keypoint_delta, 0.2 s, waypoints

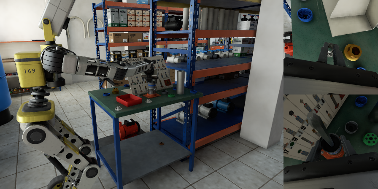R 70 315 1331, 17 71 69, 97 0 -24, 52. L -246 365 1487, 70 71 13, 18 0 -98, 15. Base. Camera 426, -1 30 95, 100 2 0

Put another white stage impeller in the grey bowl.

R500501500504501498495501501 L500490500499500507502500495 B499500500
